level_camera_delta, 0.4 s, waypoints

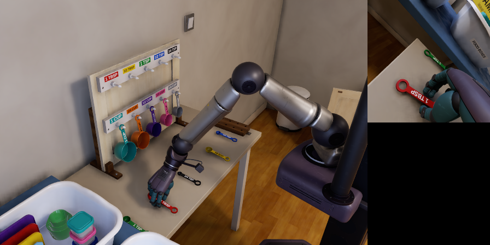R -74 885 873, -12 99 9, -57 0 -82, 23, tips 15 28 124, 23 66 125, 6 66 125, -10 40 66, -21 39 60. Base. Camera 904, 1 52 85, 100 -1 0

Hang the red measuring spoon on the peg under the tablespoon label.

R500500500500500500487t500507500i500493500m500491500r500500499l500500500 B500500500
